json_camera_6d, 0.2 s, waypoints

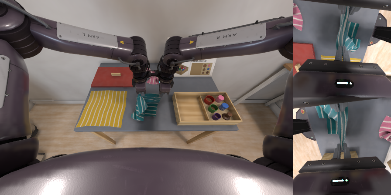R 83 -21 579, -6 56 83, 1 -83 56, 9. L -23 -24 581, 5 56 83, 0 83 -56, 2. Base. Head 0 56. Camera 629, 0 -55 -83
{"right": {"position": [0.083, -0.021, 0.579], "rotation": [-0.998, -0.035, -0.043, 0.005, -0.830, 0.557], "gripper": 0.009}, "left": {"position": [-0.023, -0.024, 0.581], "rotation": [0.999, -0.028, -0.047, -0.003, 0.831, -0.556], "gripper": 0.002}, "base": [0.000, 0.000, 0.000], "head": [0.001, 0.978]}

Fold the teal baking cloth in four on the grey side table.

{"right": {"position": [0.083, -0.029, 0.624], "rotation": [-0.999, -0.031, -0.041, 0.004, -0.839, 0.544], "gripper": 0.007}, "left": {"position": [-0.022, -0.032, 0.625], "rotation": [0.999, -0.027, -0.043, -0.001, 0.831, -0.557], "gripper": 0.003}, "base": [0.000, 0.000, 0.000], "head": [-0.005, 0.976]}
